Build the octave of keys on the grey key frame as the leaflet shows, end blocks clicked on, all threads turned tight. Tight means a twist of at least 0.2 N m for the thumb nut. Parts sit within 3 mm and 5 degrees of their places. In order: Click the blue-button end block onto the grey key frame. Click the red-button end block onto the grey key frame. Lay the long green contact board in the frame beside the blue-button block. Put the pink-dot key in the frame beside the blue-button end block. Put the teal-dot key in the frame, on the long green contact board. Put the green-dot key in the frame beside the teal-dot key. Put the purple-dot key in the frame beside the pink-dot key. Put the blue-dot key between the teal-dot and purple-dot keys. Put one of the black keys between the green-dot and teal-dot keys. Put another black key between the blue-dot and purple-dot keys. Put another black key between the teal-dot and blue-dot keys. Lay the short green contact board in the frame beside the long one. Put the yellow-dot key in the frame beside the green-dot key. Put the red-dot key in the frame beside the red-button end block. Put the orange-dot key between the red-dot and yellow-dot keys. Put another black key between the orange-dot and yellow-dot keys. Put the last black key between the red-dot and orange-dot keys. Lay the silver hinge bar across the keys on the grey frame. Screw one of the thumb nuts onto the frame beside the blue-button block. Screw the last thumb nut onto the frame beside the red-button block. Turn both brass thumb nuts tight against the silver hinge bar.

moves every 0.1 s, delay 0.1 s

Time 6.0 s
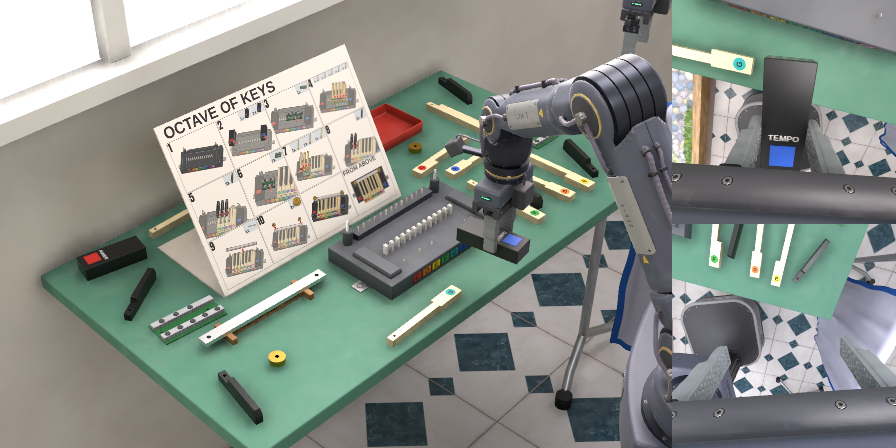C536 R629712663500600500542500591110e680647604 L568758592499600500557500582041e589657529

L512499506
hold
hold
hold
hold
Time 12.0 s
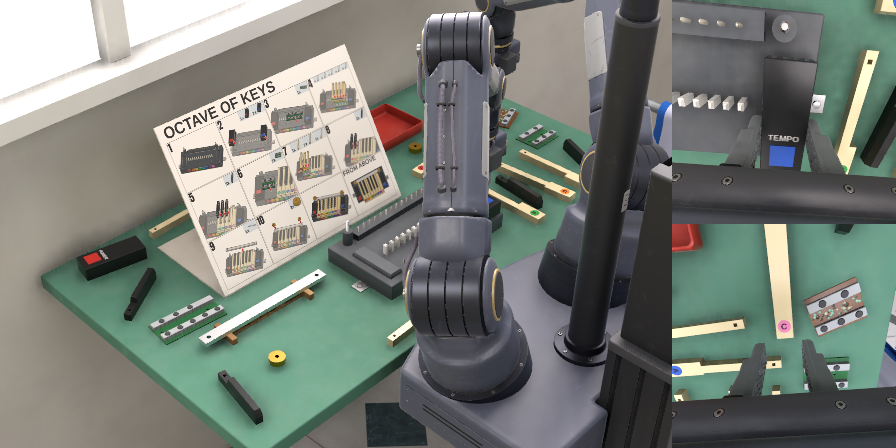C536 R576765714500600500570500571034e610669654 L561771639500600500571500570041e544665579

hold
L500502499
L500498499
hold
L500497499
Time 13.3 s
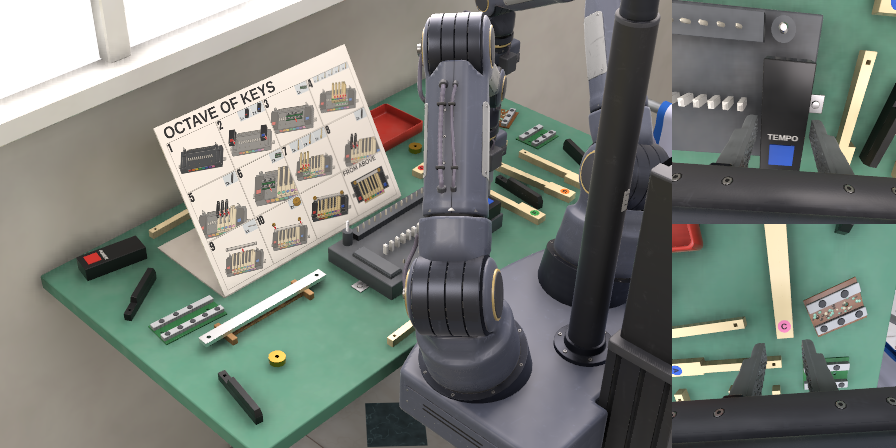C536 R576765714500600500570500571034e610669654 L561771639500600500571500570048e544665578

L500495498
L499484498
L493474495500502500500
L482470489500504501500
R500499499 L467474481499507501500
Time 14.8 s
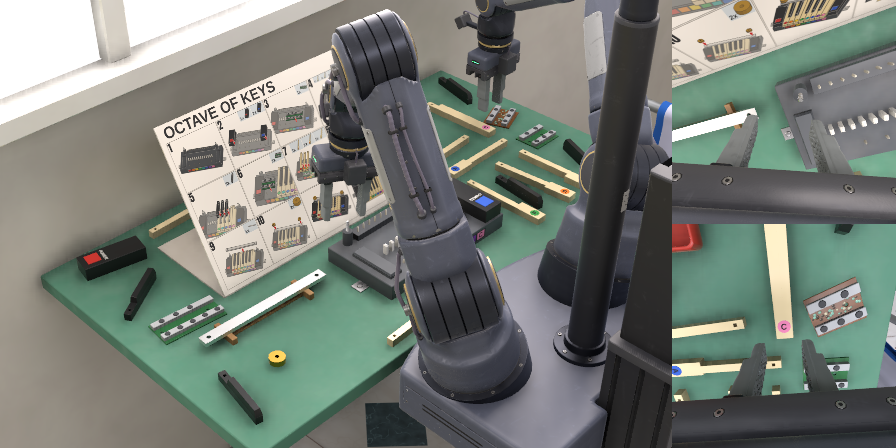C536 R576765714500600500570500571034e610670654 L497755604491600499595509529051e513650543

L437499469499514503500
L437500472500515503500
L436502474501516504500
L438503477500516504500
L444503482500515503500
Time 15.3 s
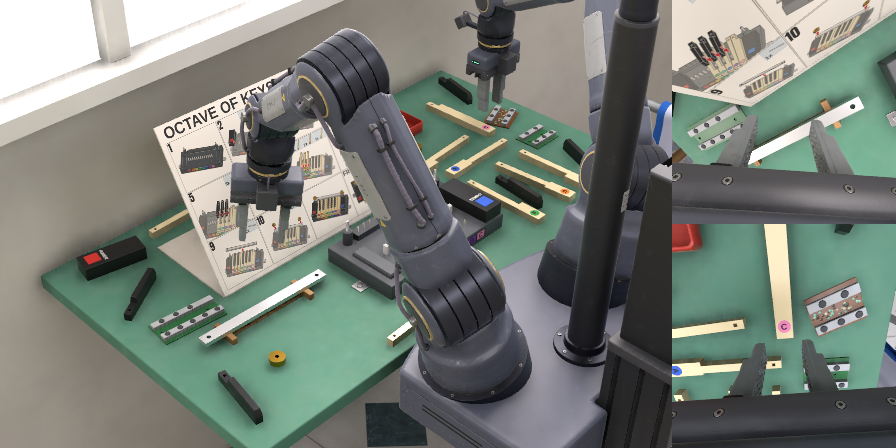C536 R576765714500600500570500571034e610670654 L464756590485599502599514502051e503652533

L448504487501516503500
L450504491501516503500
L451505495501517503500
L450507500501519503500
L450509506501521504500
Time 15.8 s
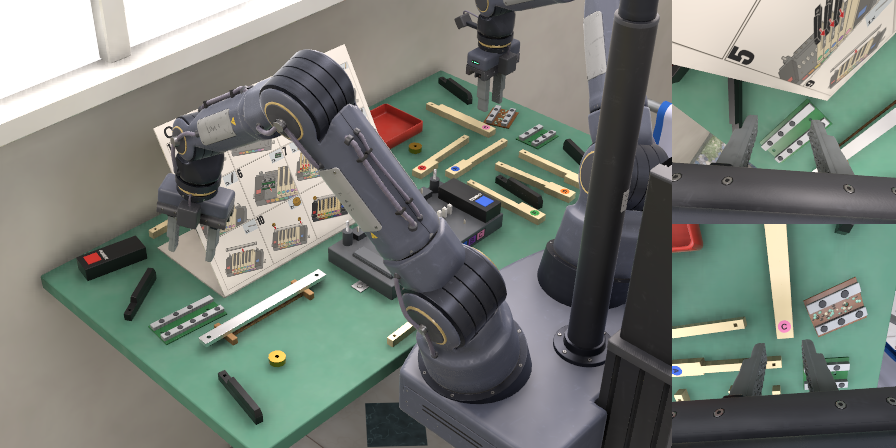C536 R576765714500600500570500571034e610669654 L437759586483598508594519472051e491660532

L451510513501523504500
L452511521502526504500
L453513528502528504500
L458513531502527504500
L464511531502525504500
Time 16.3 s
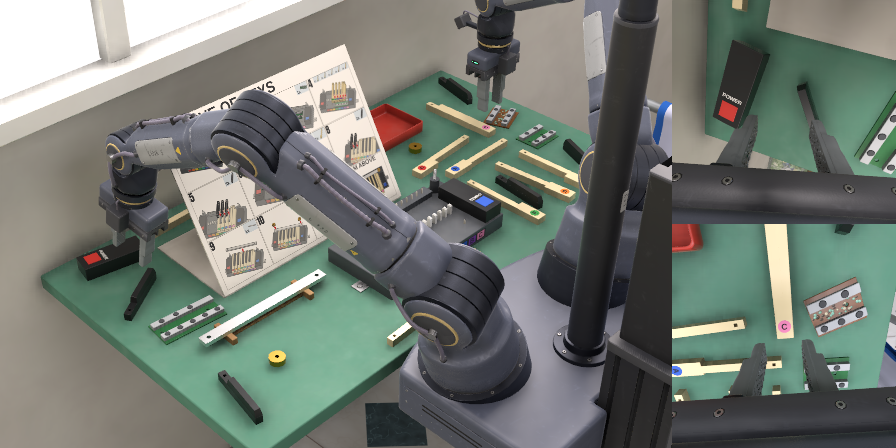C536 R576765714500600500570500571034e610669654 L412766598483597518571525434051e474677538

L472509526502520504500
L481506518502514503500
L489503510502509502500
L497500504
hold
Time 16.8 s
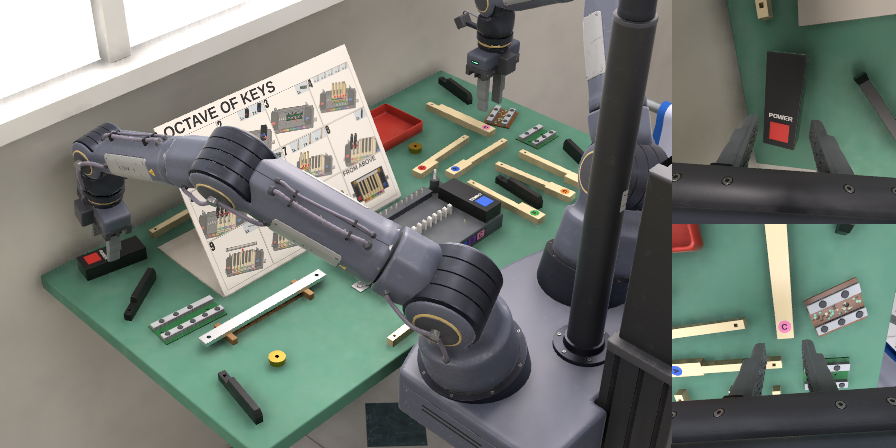C536 R576765714500600500570500571034e610669654 L402769606484596525553529420051e468689542

hold
hold
hold
L499510502
L497522505499499500500
L497526506
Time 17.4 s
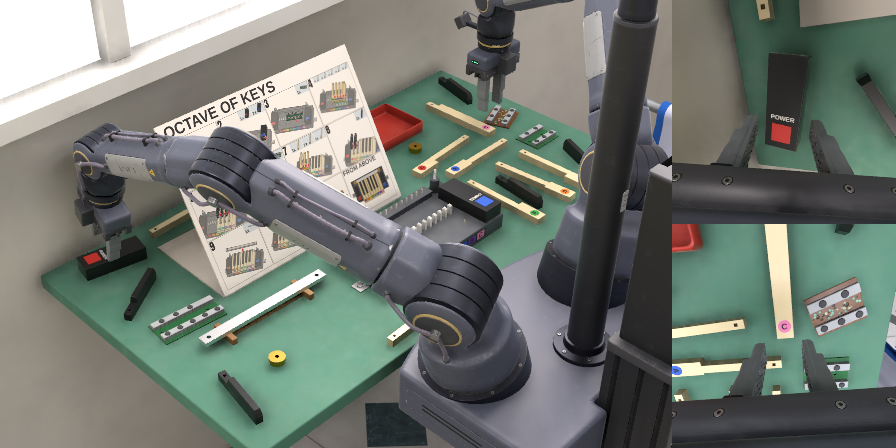C536 R576765714500600500570500571034e610669654 L402771607484596525553530420051e467693544

L497520505
L499511502
hold
hold
hold
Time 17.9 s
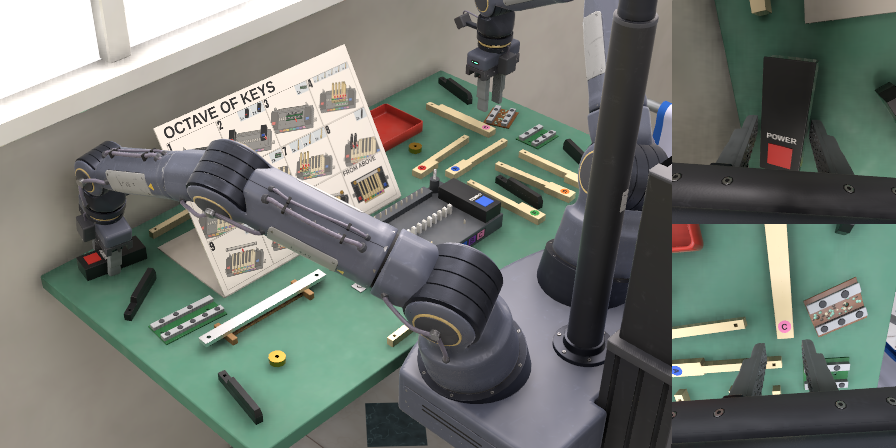C536 R576765714500600500570500571034e610669654 L401779609484596524553529421051e466697546

L500499500500500500479
hold
hold
L501499499
hold
hold
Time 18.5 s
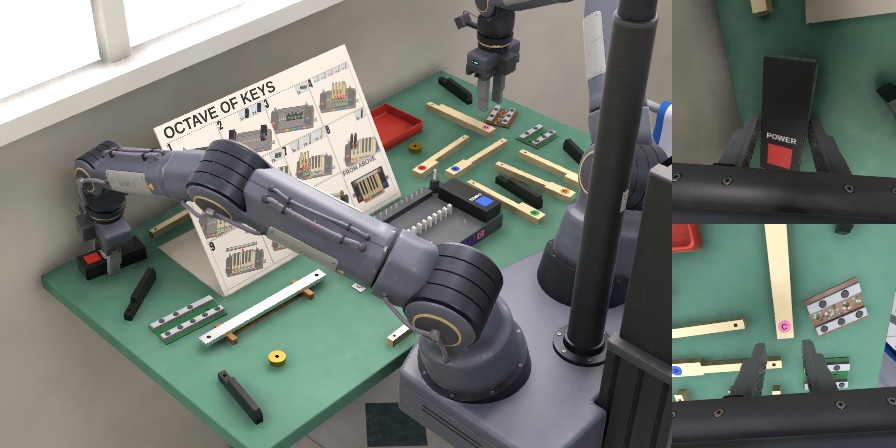C536 R576765714500600500570500571034e610669654 L400779609484596524553529420046e466697546

L501498499
L501489499
L501477497
R501499499 L507466489500496500500
L515462477498492500500
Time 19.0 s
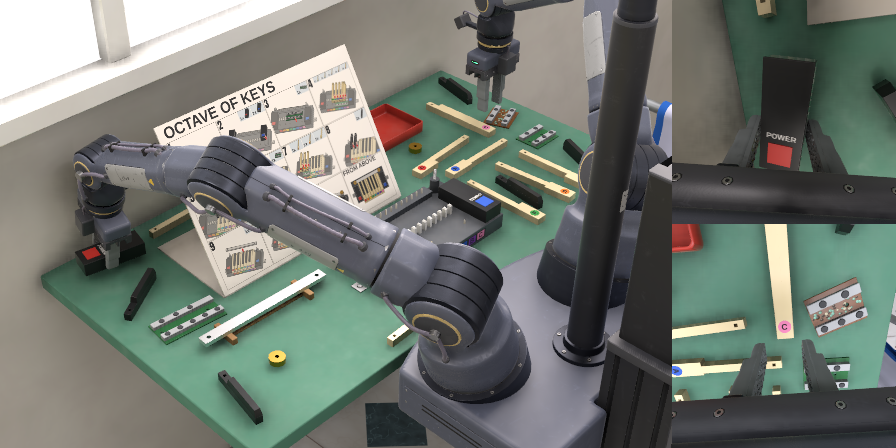C536 R576765714500600500570500571034e610669654 L401773608484596524554529421044e468691544

L525465463497486500500
L534472452495481500500
L542478449495478500500
L547482451495477499500
L550485459495477497500
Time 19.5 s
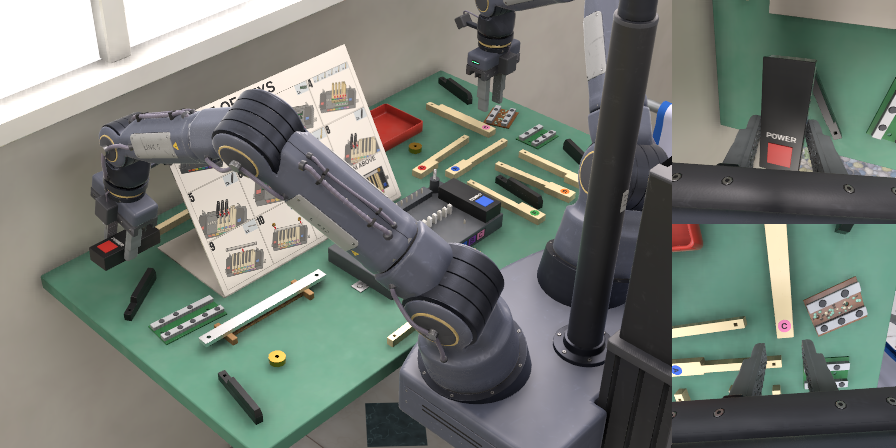C536 R576765714500600500570500571034e610669654 L417758587477597512575525439044e484665531

L550487468496478496500
L548489477497479496500
L550490482498479496500
L555491489499478496500
L560492495499477496500
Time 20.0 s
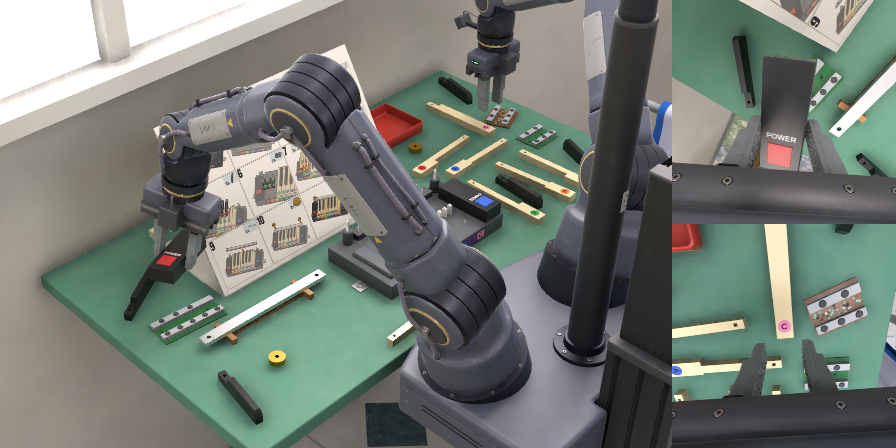C536 R576765714500600500570500571034e610669654 L440752574481598500593518468044e497654525

L565494502500475495500
L569496507501474495500
L570498513502474495500
L571499519502474495500
L569501524503474495500
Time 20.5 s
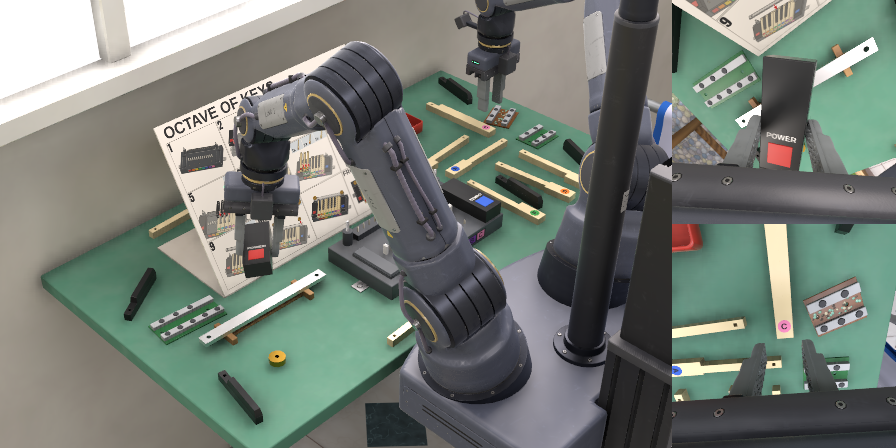C536 R576765714500600500570500571034e610669654 L474750576489599494599511512044e509649520

L566504527503474496500
L564507530504473496500
L561511531504474497500
L550518528504478497500
L540525523503482498500
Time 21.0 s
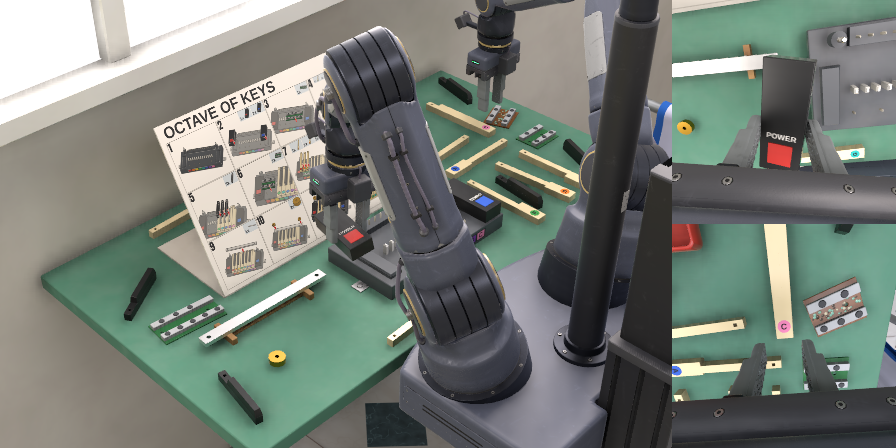C536 R576765714500600500570500571034e610669654 L507752590498600497582504557044e513647529

L523526514502489498500
L509522506502495499500
L502513501
hold
hold
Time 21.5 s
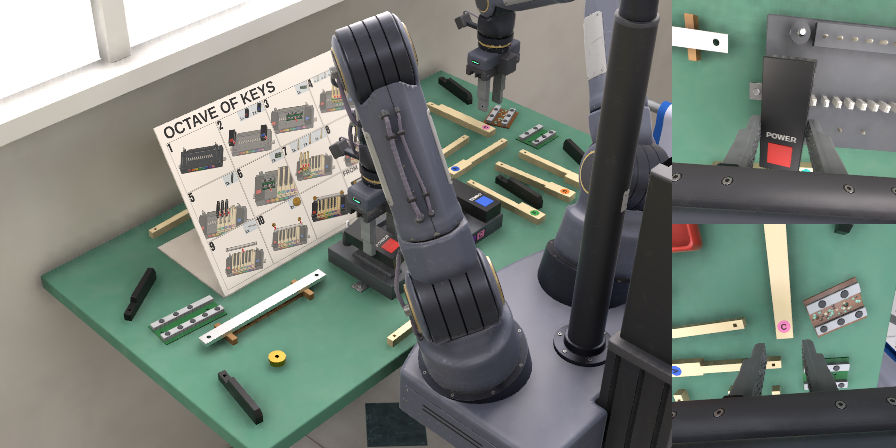C536 R576765714500600500570500571034e610669654 L519764597500600500570500571044e515649542

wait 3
L499500499
hold
hold
L500499499
hold
L500500499499500501500
L500502499497500503500
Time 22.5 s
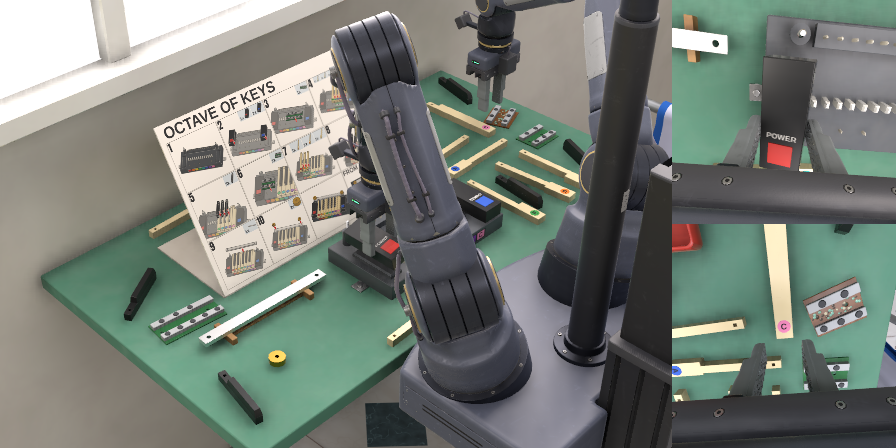C536 R576765714500600500570500571034e610669654 L518764597500600500571500571044e515649542

L500505498494500506500
L500507498493500508500
L500507498492500508500
L501507498493500507500
L500508498494500506500
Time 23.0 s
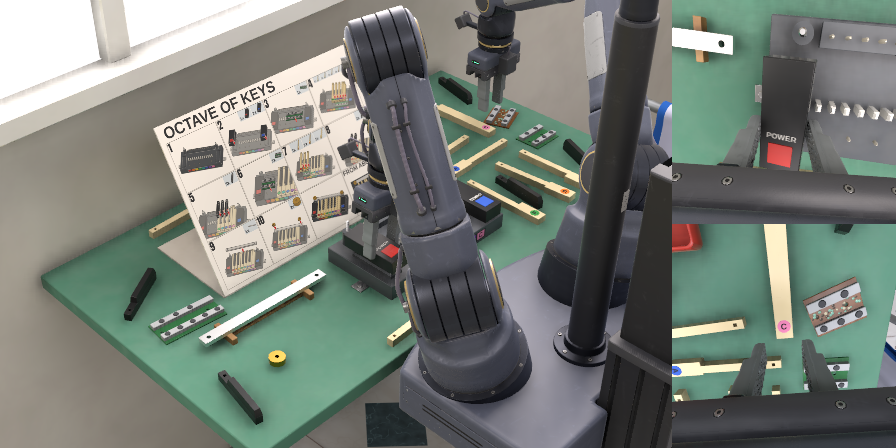C536 R576765714500600500570500571034e610669654 L518767597489599488570516570044e520651552

L500509499497500504500
L500510498
L500510498
L500510499500500500500
L500507499
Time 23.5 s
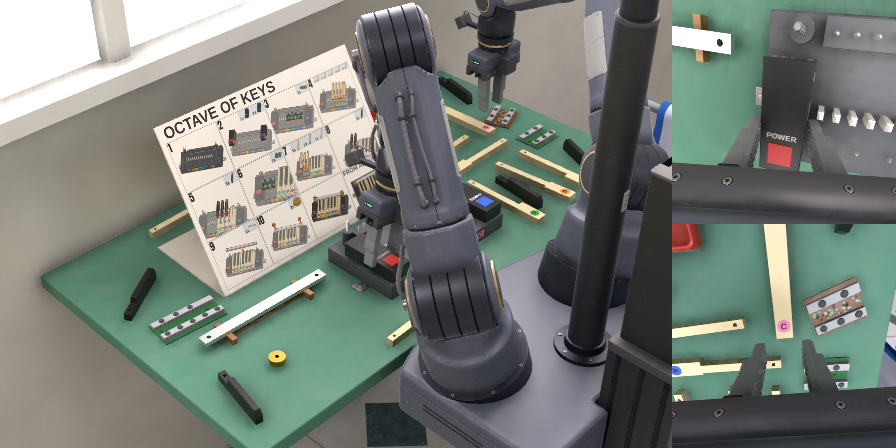C536 R576765714500600500570500571034e610669654 L519771596484597484569522569043e522653557

hold
L500502499
L500498499
hold
L500497499
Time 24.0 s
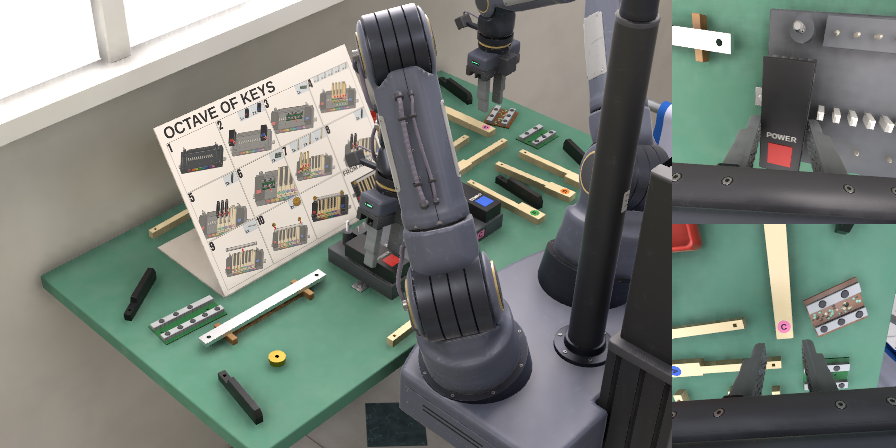C536 R576765714500600500570500571034e610670654 L519771596484597484569522569043e522653557

hold
hold
L500497499500500500510
L500497499500500500504
L500492499
L500482499
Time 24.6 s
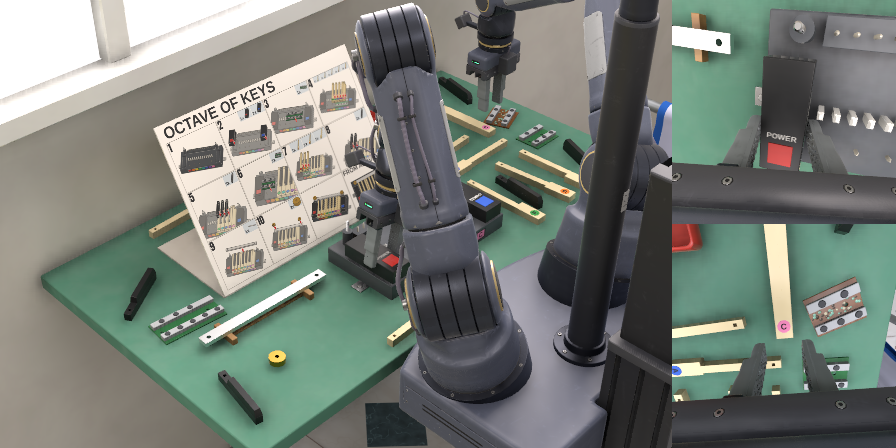C536 R576765714500600500570500571034e610669654 L518771596485598484569522569054e521652556

L496475497500503500500
L490470495500507500500
L477475491501514499500
L461485486502524497500
L448497481502531496473
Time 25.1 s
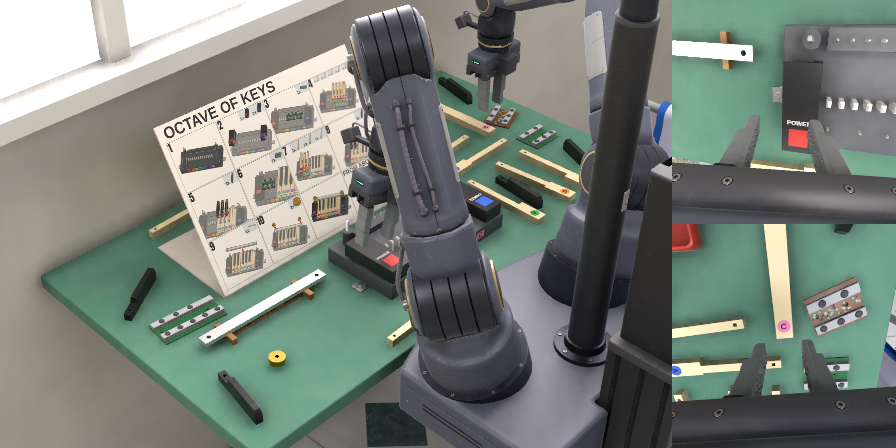C536 R576765714500600500570500571034e610669654 L514759595484598487576521561047e519649545

L440502478501536496500
L439504477501539495500
L440505477501539495500
L438506477500540495500
L440507477499539496500
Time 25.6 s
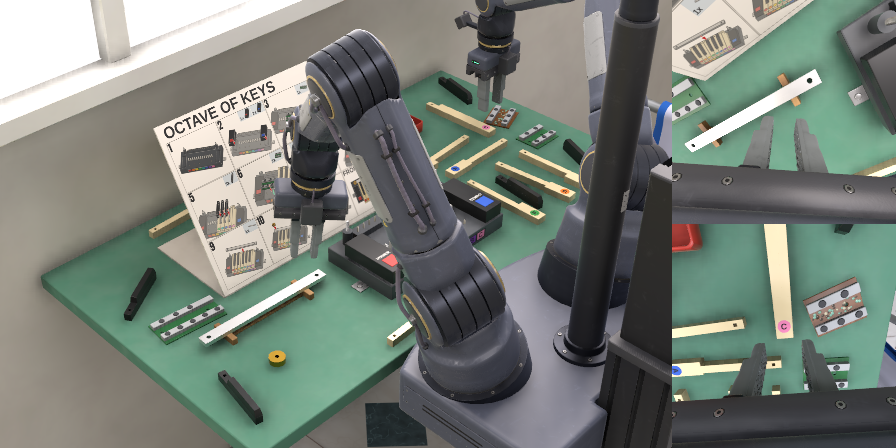C536 R576765714500600500570500571034e610669654 L481760583489599500599511497020e504651526

L440508476499539496500
L442508476498538496500
L448506479498534496500
L456506482498529497500
L468504486498522498500
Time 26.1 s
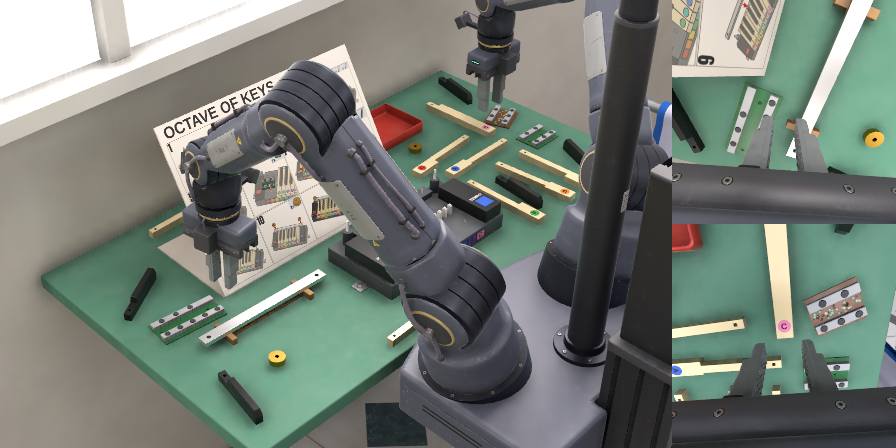C536 R576765714500600500570500571034e610669654 L451764572499600501577502437020e491659523

L479502490499515499500
L487501494499509500500
hold
hold
L501499499
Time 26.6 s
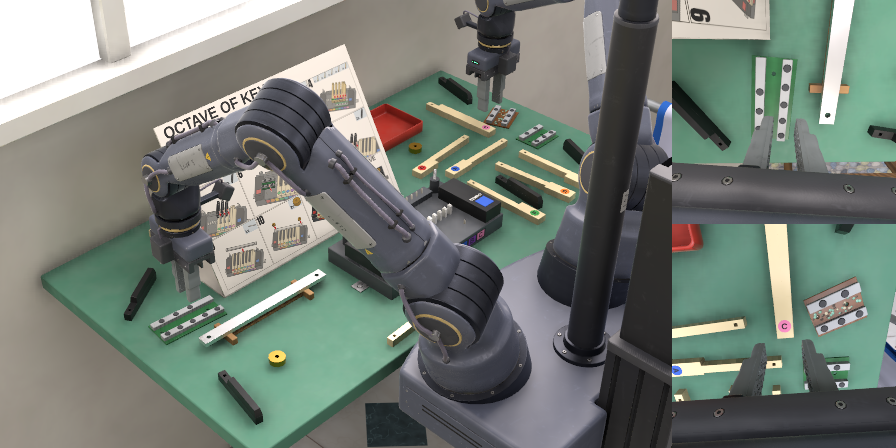C536 R576765714500600500570500571034e610669654 L442765568500600499563499423020e487662522

hold
hold
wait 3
L501509500
L501520500501500500500
L501528499
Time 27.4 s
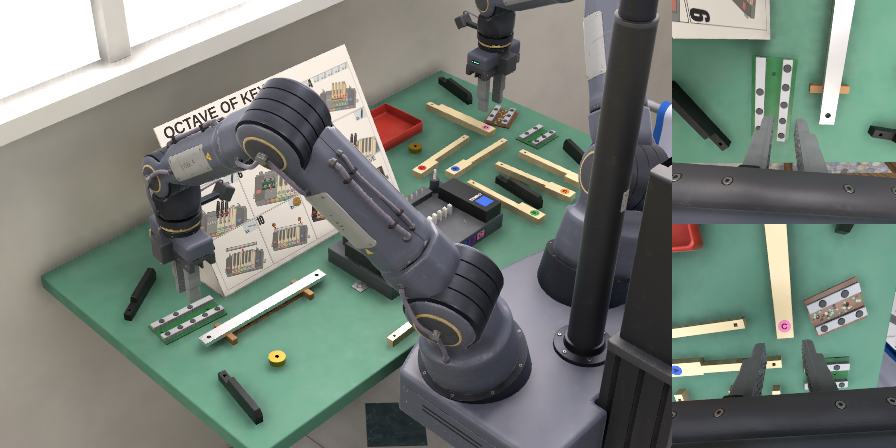C536 R576765714500600500570500571034e610669654 L443768569500600500564500423020e486663523

L501530499
L501526500
L500519499
L500509499
hold
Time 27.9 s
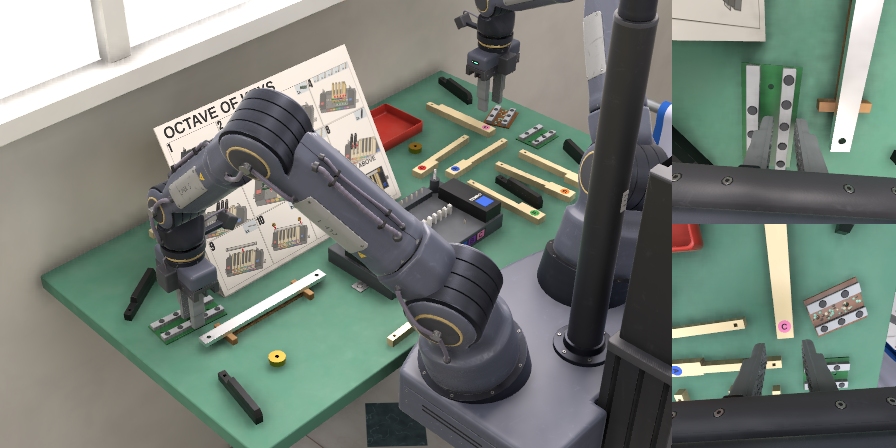C536 R576765714500600500570500571034e610669654 L443780569500600500564500423020e481668526

hold
hold
L501499500500500500479
hold
hold
hold
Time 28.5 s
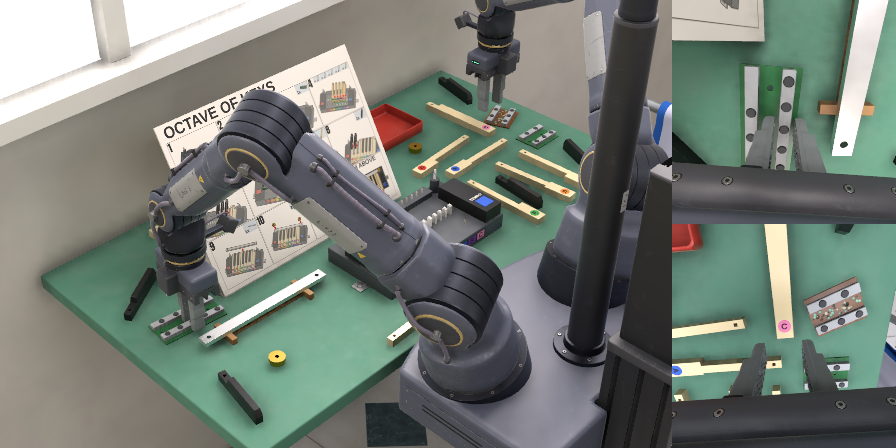C536 R576765714500600500570500571034e610669654 L443781569500600500564500423011e481668527

hold
hold
L500493499
L500483499
L503474499
L507469499
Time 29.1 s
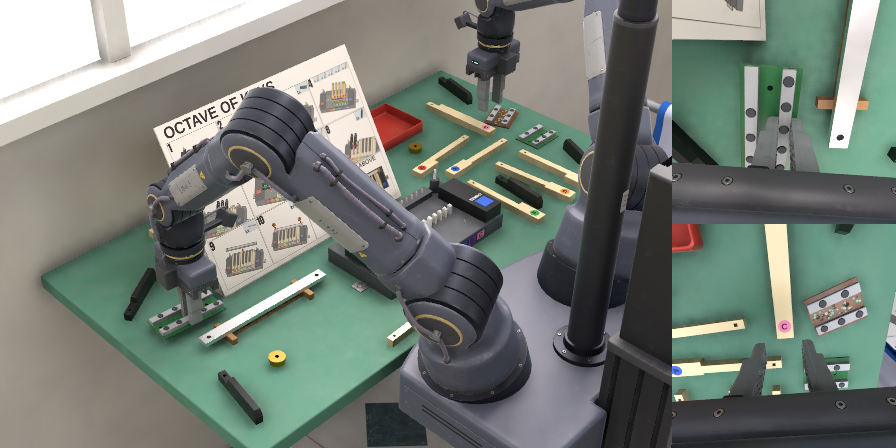C536 R576765714500600500570500571034e610669654 L443776569500600500564500423011e482666526

L518470499
L531473499
L545477503
L557481509501500499500
L563485516
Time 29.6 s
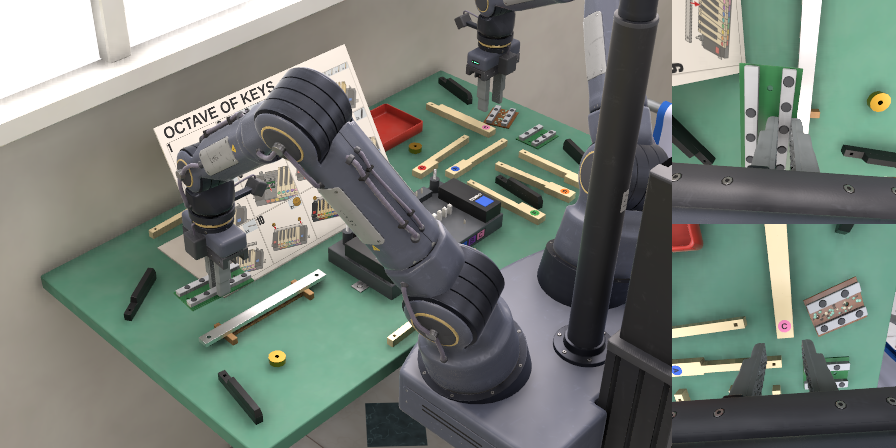C536 R576765714500600500570500571034e610669654 L461762570500600501564501423011e497655519

L563488523501499499500
L562490529
L560492533500498499500
L559494534500498500500
L560495534500498500500
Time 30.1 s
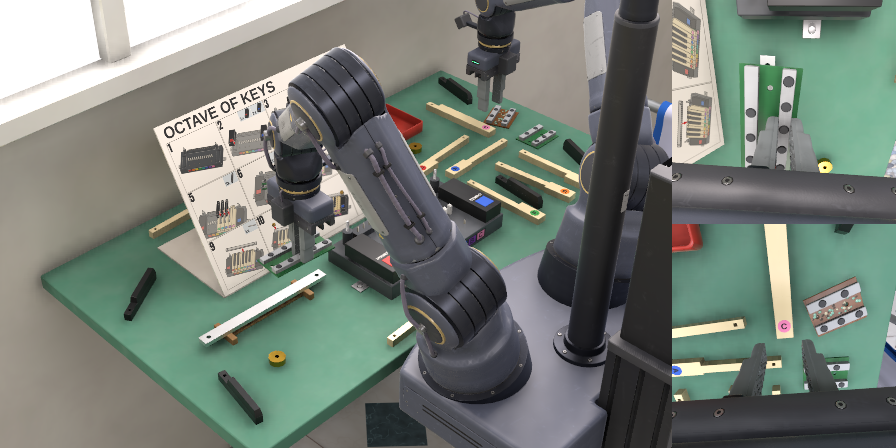C536 R576765714500600500570500571034e610669654 L490757584500600501565501424011e503651521

L561496533501498499500
L561497532501498499500
L562498532500498500500
L561498531500498500500
L561499531500498499500
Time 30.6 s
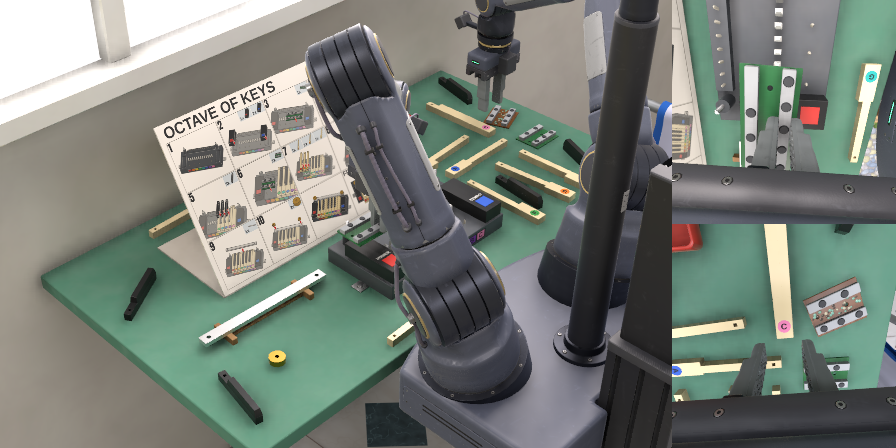C536 R576765714500600500570500571034e610669654 L525756603500600501568501427011e509651541

L562501531500498499500
L556507529
L547516524500499500500
L533521517
L517522508
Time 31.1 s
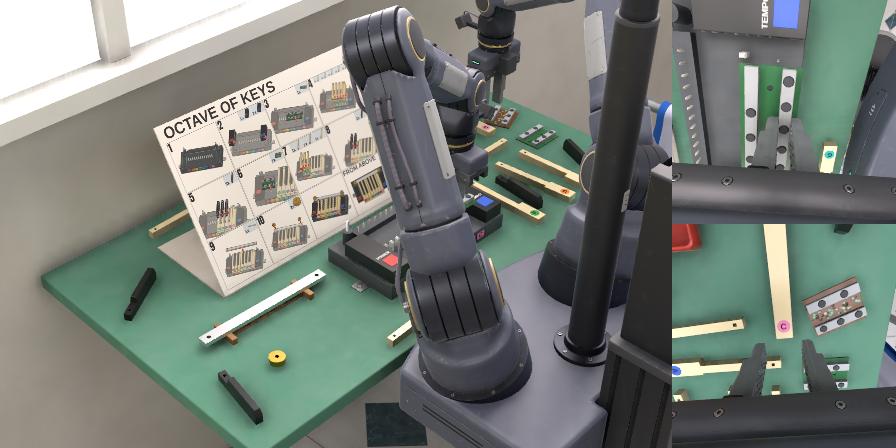C536 R576765714500600500570500571034e610669654 L550760616500600499570500429011e518655559

L504516502
L500508499
hold
hold
hold
L499499499500499500500
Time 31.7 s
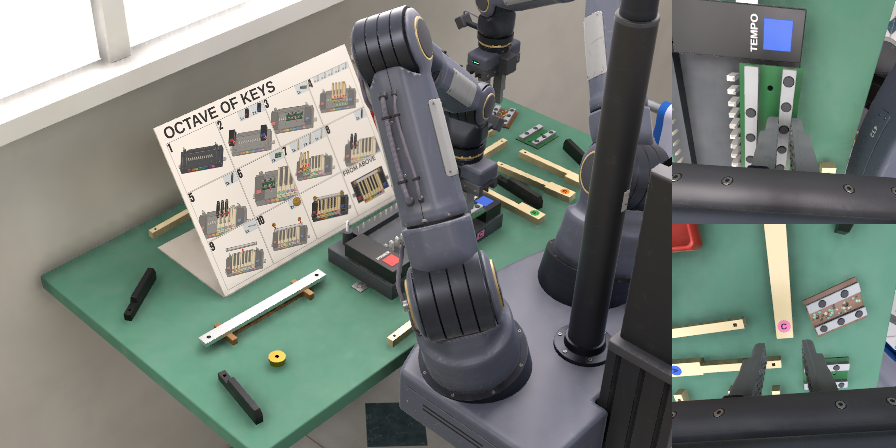C536 R576765714500600500570500571034e610669654 L553766618500600500570500429011e521658566

R500501499 L499500499
R500509499 L499505499
R500519499 L499511499
R500528499 L499514499
R500530500 L500512499501499500500
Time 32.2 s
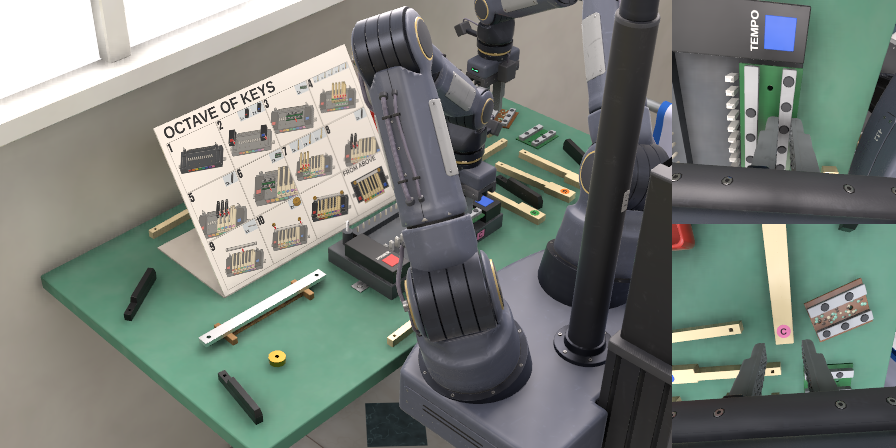C536 R576773714500600500570500571034e609672656 L552770618500600500571500429011e521659568

R500525499 L500510498
R500517498 L500508498
R500508498
hold
L500500499
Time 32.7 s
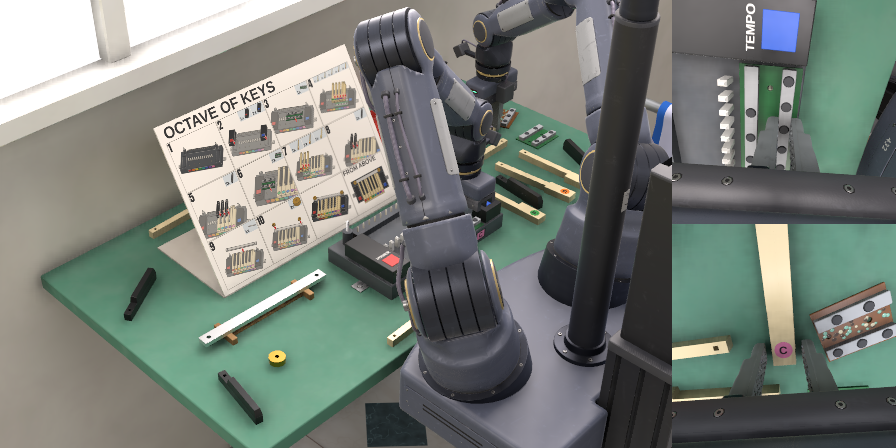C536 R576781714500600500570500571034e608676659 L552773618500600500571500430011e522660570

hold
R499499499500500500476 L500500499500500500510
L500500499500500500507
R500499499
hold
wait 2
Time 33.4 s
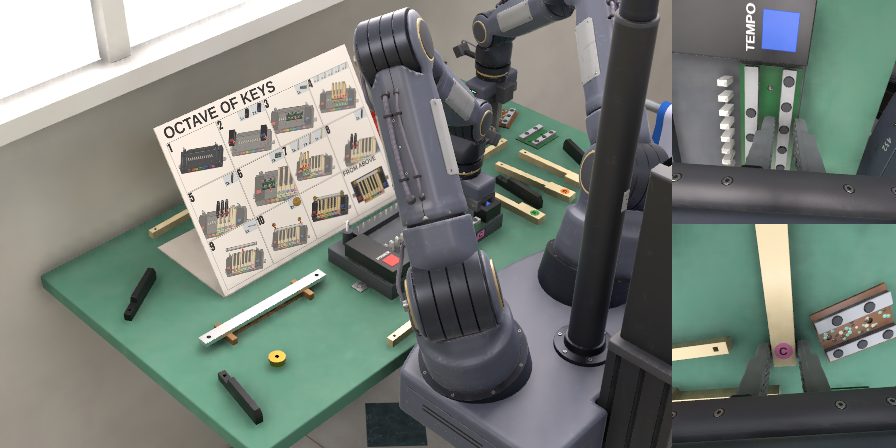C536 R576781714500600500570500571021e608676659 L552773618500600500571500430018e522661570

R500496499 L500498499
R500486499 L500489499
R499475497 L500478498
R498465486 L499471495
R497462471 L496472489
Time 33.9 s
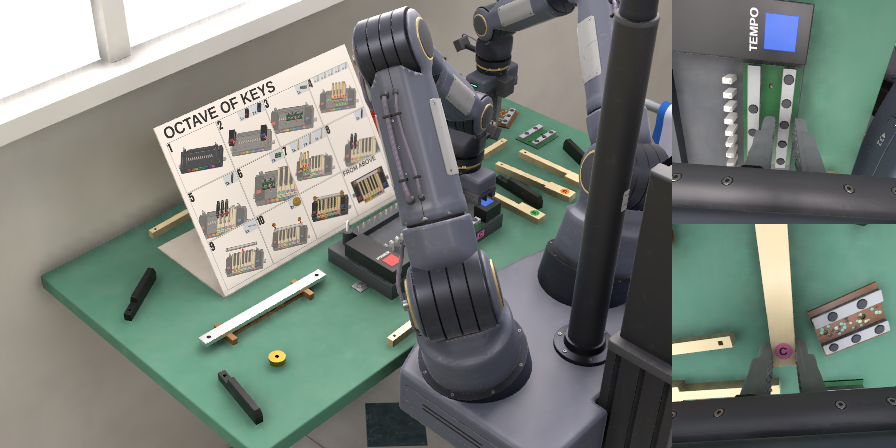C536 R576775714500600500570500571021e609671655 L552768617500600500571500430018e521658565

R495466452500501500500 L491481474
R493477436 L485492458500499500500
R491483428 L480499445
R491485427 L478500439500499500507
R492487427 L477501437500499500500
